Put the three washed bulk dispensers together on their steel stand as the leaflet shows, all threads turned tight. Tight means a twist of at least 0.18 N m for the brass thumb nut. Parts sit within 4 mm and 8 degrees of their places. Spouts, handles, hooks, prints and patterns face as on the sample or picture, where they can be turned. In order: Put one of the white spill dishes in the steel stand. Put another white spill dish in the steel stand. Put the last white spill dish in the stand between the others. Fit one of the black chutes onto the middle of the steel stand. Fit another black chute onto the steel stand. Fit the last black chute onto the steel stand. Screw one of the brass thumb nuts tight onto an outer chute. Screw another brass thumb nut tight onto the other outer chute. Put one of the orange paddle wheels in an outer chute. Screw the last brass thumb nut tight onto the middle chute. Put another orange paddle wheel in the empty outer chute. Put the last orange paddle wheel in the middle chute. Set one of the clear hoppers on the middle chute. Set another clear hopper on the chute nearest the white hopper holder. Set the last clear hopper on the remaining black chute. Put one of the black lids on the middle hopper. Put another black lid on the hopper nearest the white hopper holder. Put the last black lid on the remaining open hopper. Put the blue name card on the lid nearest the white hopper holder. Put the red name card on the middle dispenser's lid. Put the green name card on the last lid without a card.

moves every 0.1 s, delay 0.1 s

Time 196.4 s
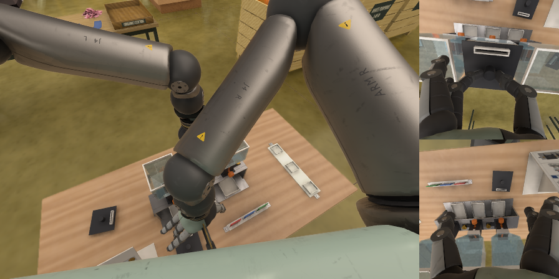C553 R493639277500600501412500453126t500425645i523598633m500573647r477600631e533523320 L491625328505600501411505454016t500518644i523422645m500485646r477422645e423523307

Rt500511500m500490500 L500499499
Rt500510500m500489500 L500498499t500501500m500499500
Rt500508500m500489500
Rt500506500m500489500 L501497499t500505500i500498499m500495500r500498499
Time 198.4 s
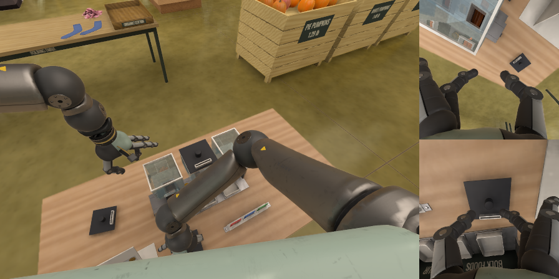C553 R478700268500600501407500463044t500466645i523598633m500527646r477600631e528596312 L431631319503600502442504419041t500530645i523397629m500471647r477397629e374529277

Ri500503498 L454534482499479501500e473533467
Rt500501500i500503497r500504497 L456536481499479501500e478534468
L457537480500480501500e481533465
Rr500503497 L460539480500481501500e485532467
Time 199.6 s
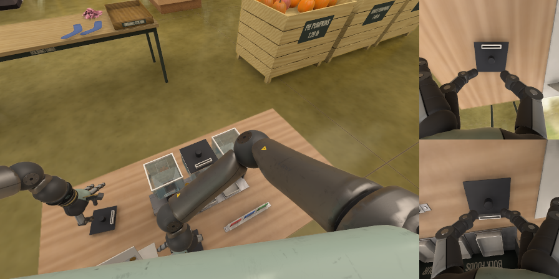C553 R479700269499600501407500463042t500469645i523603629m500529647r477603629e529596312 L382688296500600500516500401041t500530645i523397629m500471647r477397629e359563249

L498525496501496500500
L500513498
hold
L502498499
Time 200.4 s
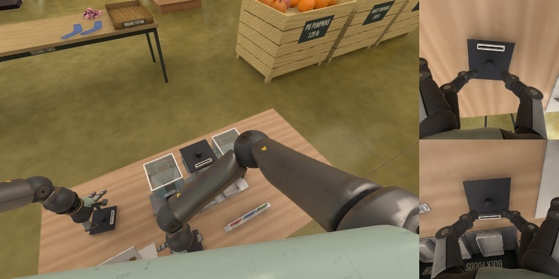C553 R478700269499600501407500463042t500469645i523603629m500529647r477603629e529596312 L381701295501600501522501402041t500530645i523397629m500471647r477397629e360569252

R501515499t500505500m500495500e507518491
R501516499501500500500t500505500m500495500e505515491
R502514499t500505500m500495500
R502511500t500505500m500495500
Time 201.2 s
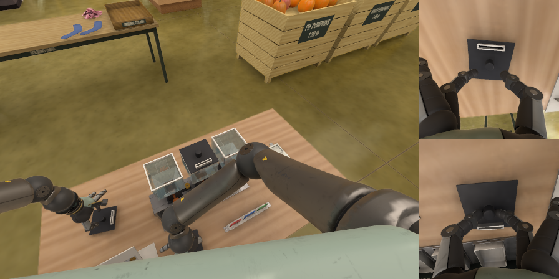C553 R479710269500600502407500463020t500480645i523603629m500518647r477603629e532604308 L381701295501600501522501402041t500530645i523397629m500471647r477397629e360569252

Rt500505498i500499501m500493497r500498502
Rt500509496i500494505m500485494r500494505
R501497499t500513495m500480491
R501486499500497500500t500512495i500494505r500494505
R501472500500493500500t500513495i500494505r500494505
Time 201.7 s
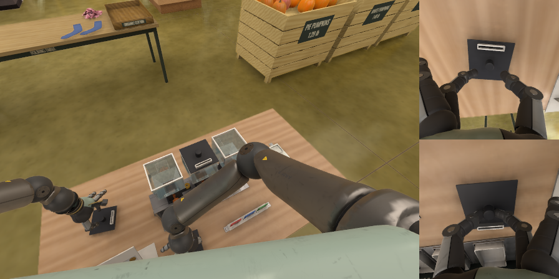C553 R479710269500600501407500463017t500482645i523599632m500516646r477599632e532604308 L381701295501600501522501402041t500530645i523397629m500471647r477397629e360569252

R503456500500487500500i500494505m500481492r500494505
R506445501500481500500i500493505r500493505e495466520
R509440502500476500500i500493504e489450523
R511439502500473500500i500494504e488440523
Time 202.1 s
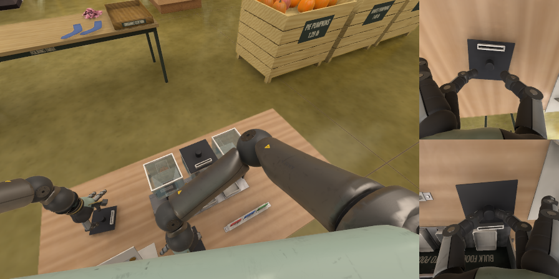C553 R480692269499600501416500446016t500482645i523593637m500516646r477593637e531594314 L381700295501600501522501402041t500530645i523397629m500471647r477397629e360569252

R515439503500469499500i500494504r500496503e490432520
R517442505500467499500i500493504r500495503e498435516
R519446507500465499500i500496502r500496502e503432512
R520450508499465499500r500499500e511438508
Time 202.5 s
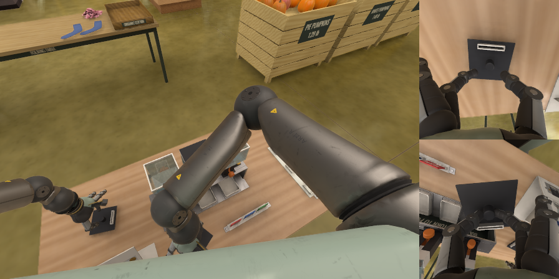C553 R486666271499600501448500415016t500482645i523585642m500516646r477588641e528566323 L381701294501600501522501402041t500530645i523397629m500471647r477397629e360569252

R520453509499465499500i500499500r500499500e522450508
R519457511500464500500i500498501r500496502e527458506
R519461514500464500500e532462504
R519463516500465500500i500497501r500495502e536464502
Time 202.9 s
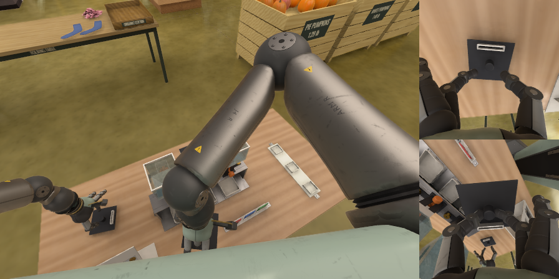C553 R494646275499600501499501400016t500482645i523582643m500516646r477585642e536543326 L381700294501600501522501402041t500530645i523397629m500471647r477397629e360569251

R520466518500465500500
R520466521500464500500
R519469523500465499500i500498501r500498501
R519470526500465499500
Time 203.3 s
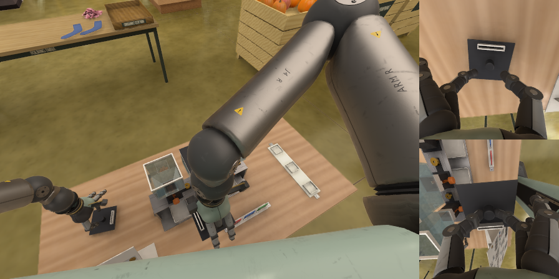C553 R502630284499600500551501414016t500482645i523579645m500516646r477579644e554528326 L380700294501600501522501402041t500530645i523397629m500471647r477397629e360569251

R518472530500464500500
R518473534500464500500e546482488
R518475538500464500500e539476482
R518476543500464500500e533474479
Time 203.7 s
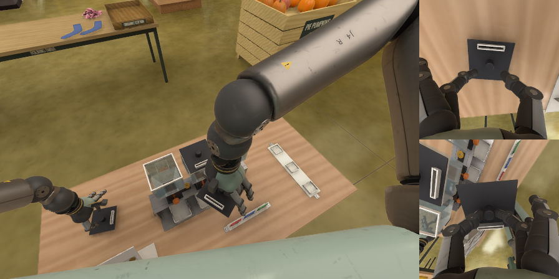C553 R509618297500600500588500452016t500482645i523577645m500516646r477578645e573519322 L380700294501600501522501402041t500530645i523397629m500471647r477397629e360569251

R516478549500465500500e527483483
R514482554501466500500e519492489
R512489558501469500500e510498496
R510496557501472500500e501501501
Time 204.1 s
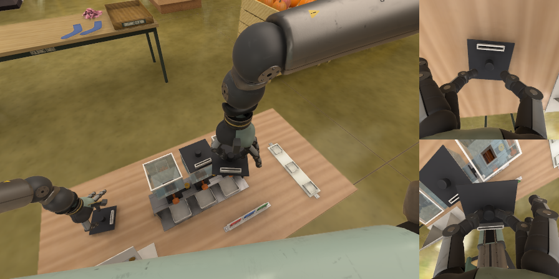C553 R516608319500600500600500503016t500482645i523577645m500516646r477578645e586511315 L380700294501600501522501402041t500530645i523397629m500471647r477397629e360568251

R507507550501476500500e495505505
R504516538501481500500e491509508
R502522523501486500500e491511509
R501522510501490500500
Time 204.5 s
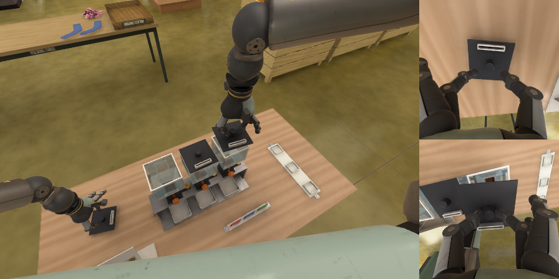C553 R519611341500600500593499537016t500482645i523577645m500516646r477578645e585513316 L380700294501600501522501402041t500530645i523397629m500471647r477397629e360568251

R500514502501494500500
hold
hold
hold
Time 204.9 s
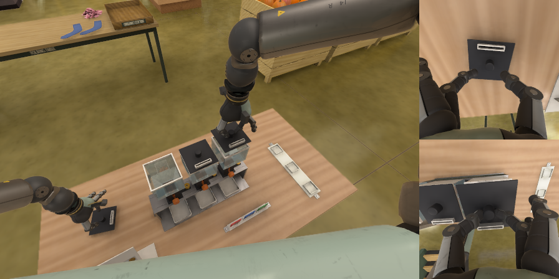C553 R519617344501600501589499546016t500482645i523577645m500516646r477578645e583516318 L380700294501600501522501402041t500530645i523397629m500471647r477397629e360568251

hold
hold
R502499499
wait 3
R502506498 L500505499t500497500m500504500
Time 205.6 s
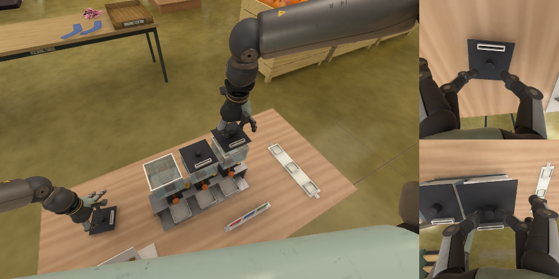C553 R519617344501600501589499546016t500482645i523577645m500516646r477578645e583516318 L380700294501600501522501402041t500530645i523397629m500471647r477397629e360568251

R502512498500501500500 L500512499500500501500t500496500m500505500
R502515498 L501515499t500496500m500505500
R501514500 L501515499t500496500m500505500
R501511499 L501514499500500500500t500496500m500505500
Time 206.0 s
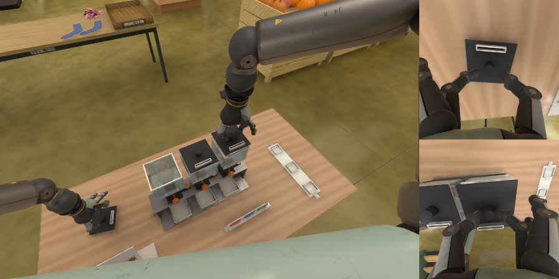C553 R519621344501600501589499545016t500482645i523577645m500516646r477578645e583519319 L380705294500600501522501402035t500528645i523397629m500475647r477397629e361571253

R501507498 L500510499t500496500m500505500
R501503498 L501505499t500496500m500505500
Lt500496500m500505500
Lt500496500m500505500
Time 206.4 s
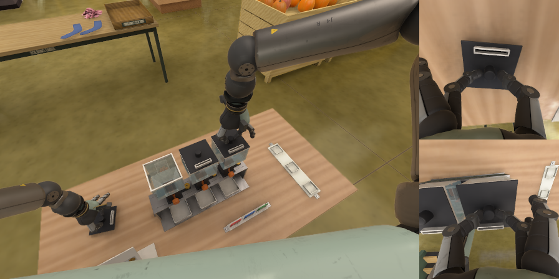C553 R519625344501600501589499545016t500482645i523577645m500516646r477578645e582521320 L380710294500600501522501402025t500524645i523397629m500481647r477397629e363574255

Lt500496500m500505500
Lt500496501m500506500
Lt500498499m500505498
Lt500493498i500505504m500512495r500503502
Lt500489495i500506505m500519491r500506505
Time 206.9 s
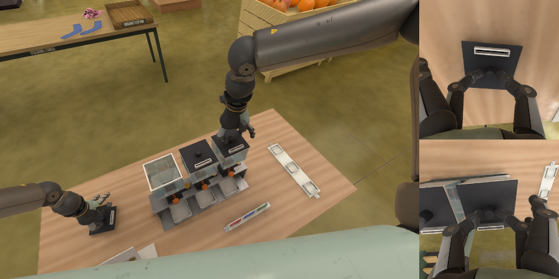C553 R519625344501600501589499545016t500482645i523577645m500516646r477578645e582521320 L380710294500600501522501402018t500521645i523397629m500485647r477398629e362574255

R502500499t500506498m500490497 L501492499t500488495i500506505m500519491r500506505
R502501499t500499500m500499500 L502479500t500487495i500506505m500519491r500506505
Rm500501500 L504464501500503500500i500506505r500506505
Rt500499500 L508451501500507500500i500507505r500507505e491476486
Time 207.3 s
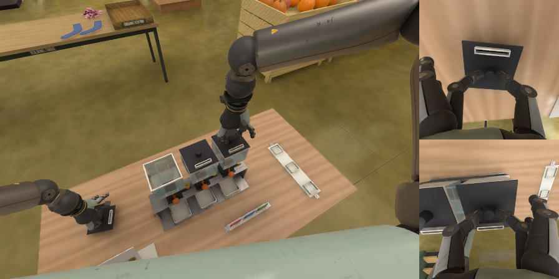C553 R519625344501600501589499545018t500481645i523577645m500517647r477578645e583521320 L380704294500600501522501402016t500519644i523404635m500486646r477404635e361572253

R502499499t500499500m500501500 L513443502500510500500i500507504m500519492r500507505e491473484
Rt500499500m500501500 L517442501499512500500i500507504
R501492499t500495500i500502499m500505500r500502499 L521442501499514500500i500507504r500505503
R501481498t500494500i500513493m500506500r500513493 L524444502499516500500i500507504
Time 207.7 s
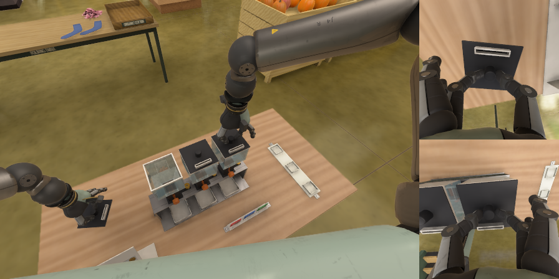C553 R519625344501600501589499545021t500480645i523577645m500518647r477578645e583521320 L386680295500600501505501400016t500519644i523413640m500486646r477411640e357561245

R505475494500503499500t500496500i500519489m500504500r500514492 L526445502500518500500i500507504
R510477486500506499500i500519488r500514492 L529445502500520500500i500506503r500503501
R517487475500510500500i500513491r500513491 L532446503499522500500
R524502464500514500500i500508493r500511492e525501490 L534448504499524500500i500503501r500503502e504484521
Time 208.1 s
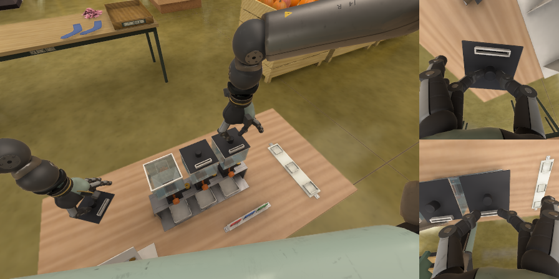C553 R522616340502600501592498540030t500475645i523595635m500523647r477592637e586517318 L398656296500600501477501403016t500519644i523420644m500486646r477416642e356556241

R527519459500518499500i500505496r500508493e523509494 L537450505499524500500r500505502e507477527
R525532456500523499500i500503497r500505496e519518499 L539451506499524500500e510467533
R522541459500528499500i500502498e514526504 L540454507499523500500r500502501e516458538
R520548463500532499500i500501499e508532508 L543456509500522500500r500502501e522451539
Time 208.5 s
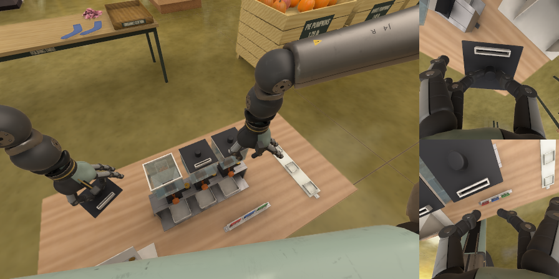C553 R532626322503600501599497510030t500475645i523602630m500523647r477602630e596520315 L413634299500600501443501417016t500519644i523422645m500486646r477421645e358545252

R518551467500535499500e504536510 L546461511500520500500e527454540
R516553470499537499500e502540510 L550465512499518500500e535454541
R514555474499536499500e506551507 L553471514499517500500e540459541
R514557478500535499500e508558503 L555477516500515500500e543468540
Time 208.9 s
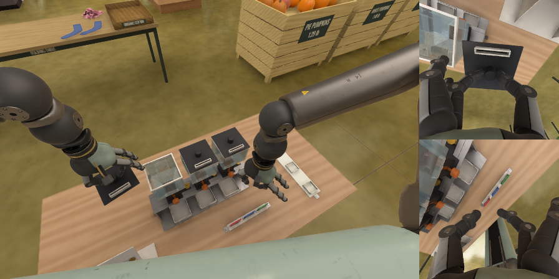C553 R539649309504600498591496458030t500475645i523603629m500523647r477603629e598536319 L433618304500600500422500438016t500519644i523422645m500486646r477422645e370525269

R512558482500532499500e508556498 L555486516500512499500e543480539
R509560485500528499500e509558493 L554495516500510499500e545489539
R506559488500524499500 L543504513500507499500e537498532
R504556491500519500500 L530511509e527505524
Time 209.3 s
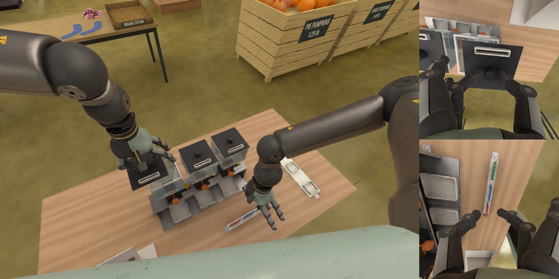C553 R544675301504600496563494422030t500475645i523603629m500523647r477603629e601561318 L456614311500600500412500453016t500519644i523422645m500486646r477422645e389514286

R502545494500513500500 L515510505
R500533496500509500500 L504506500
R499519498500505500500
R499507499 L498499498
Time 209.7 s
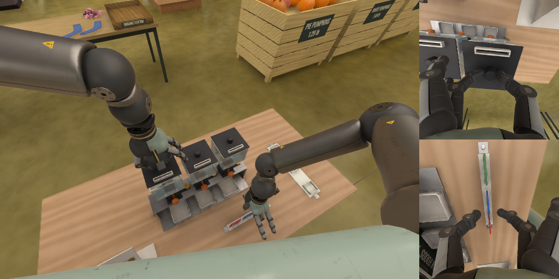C553 R545694299504600495547493412030t500475645i523603629m500523647r477603629e600576315 L462618313500600500411500454016t500519644i523422645m500486646r477422645e397516293

hold
R500499499
hold
hold
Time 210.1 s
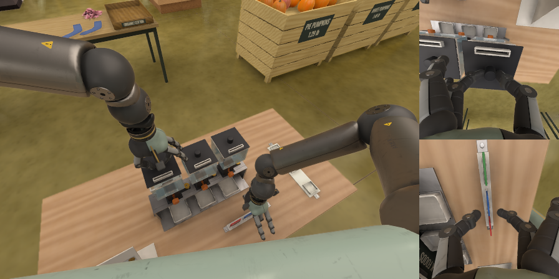C553 R545695300504600495546494412030t500475645i523603629m500523647r477603629e600577315 L462617313500600500411500454016t500519644i523422645m500486646r477422645e397516293

hold
R499499499 L499499498
hold
R499499500
hold
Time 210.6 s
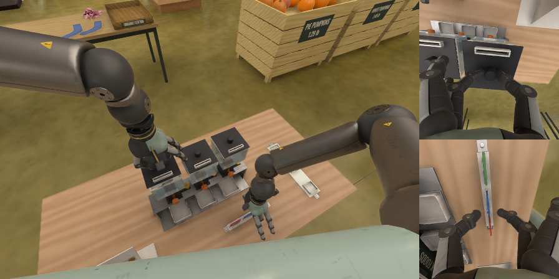C553 R544695300504600495546494412030t500475645i523603629m500523647r477603629e600577315 L462617313500600500411500454016t500519644i523422645m500486646r477422645e397516293

hold
R500509498t500502500m500498500e503510495 L499505500
R501518497t500505500m500495500e504520490 L499511501500500499500
R502520498e502518492 L499514500
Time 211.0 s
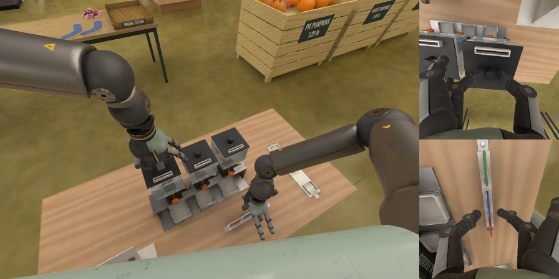C553 R544698299504600494546493412029t500476645i523603629m500522647r477603629e601579314 L462619314501600500411501454016t500519644i523422645m500486646r477422645e397517293

R501516499t500505500m500495500e498510497 L500513500500500499500
R500509499t500505500m500495500e498505499 L500511499
R499503499t500505500m500495500e499502500 L499507499
Rt500505500m500495500e500500501 L499503498
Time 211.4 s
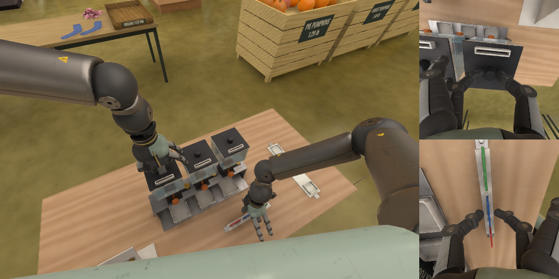C553 R545703299504600494546493412017t500482645i523603629m500516647r477603629e600584312 L462625314502600500411501454016t500519644i523422645m500486646r477422645e396521295

Rt500505500m500495500 L500500498
Rt500505500m500495500
Rt500505500m500495500
Rt500505500m500495500
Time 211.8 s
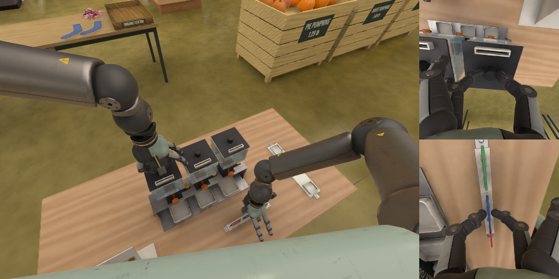C553 R545703299504600495546494412006t500487645i523603629m500511647r477603629e600584312 L462625314502600500411502454016t500519644i523422645m500486646r477422645e396521295

Rt500505500m500495500
R500497499t500505500m500495500 Lt500490497m500514495
R500487499t500504498i500499501m500493496 L500500499t500497499m500505498
R499475499t500508496i500494505m500485492r500496503 Lt500501500m500499500
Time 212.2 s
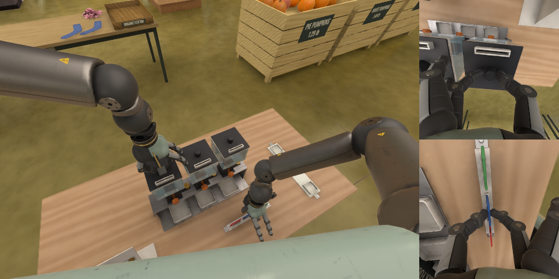C553 R545702299504600494546493412000t500490646i523603629m500508648r477603629e600584312 L462625314502600500411502454016t500519644i523422645m500485647r477422645e396521295

R497461500t500511493m500480488r500493506
R496451500i500494505m500481490 Lt500501500
R494445503t500512494i500494505m500481490r500494505e503469508 L499499498t500501500m500500499
R492443506i500494505r500494505e499465510 L499496499t500503500m500498500
